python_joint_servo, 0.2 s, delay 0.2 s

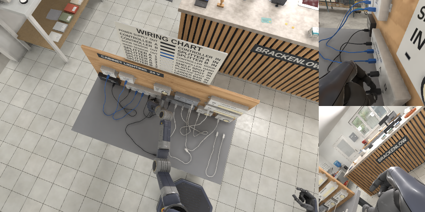R joints 85 28 -22 71 95 -97 2, 397 -444 180, 34 93 -14, 94 -35 0, 18, tips 15 23 124, 15 70 125, 6 43 74, -10 40 66, -22 39 60. L joints 32 54 -26 41 -15 -56 110, 690 537 86, 65 4 -76, 16 -98 9, 0, tips 11 -38 124, 16 -58 126, 7 -45 63, -11 -43 56, -22 -42 51. Torso joints 668. Base. Camera 248 350 1402, 30 10 -95, 34 -94 0
right.servo_j([1.475, 0.494, -0.379, 1.241, 1.653, -1.692, 0.031])
right.gripper.move(0.018)
right.move_thumb(0.015, 0.023, 0.124)
right.move_index(0.015, 0.070, 0.125)
right.move_middle(0.006, 0.043, 0.074)
right.move_ring(-0.010, 0.040, 0.066)
right.move_little(-0.022, 0.039, 0.060)
left.servo_j([0.563, 0.941, -0.454, 0.709, -0.260, -0.978, 1.921])
left.gripper.move(0.000)
left.move_thumb(0.011, -0.038, 0.124)
left.move_index(0.016, -0.058, 0.126)
left.move_middle(0.007, -0.045, 0.063)
left.move_ring(-0.011, -0.043, 0.056)
left.move_little(-0.022, -0.042, 0.051)
torso.move(0.668)
base.move(0.000, 0.000, 0.000)

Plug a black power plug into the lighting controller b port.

right.servo_j([1.473, 0.495, -0.380, 1.238, 1.652, -1.690, 0.030])
right.move_thumb(0.015, 0.023, 0.123)
right.move_ring(-0.010, 0.040, 0.065)
right.move_little(-0.021, 0.039, 0.060)
left.servo_j([0.525, 0.977, -0.455, 0.640, -0.285, -0.986, 1.978])
left.move_thumb(0.019, -0.072, 0.106)
left.move_index(0.023, -0.023, 0.106)
left.move_little(-0.021, -0.041, 0.051)
base.move(0.000, 0.000, 0.001)
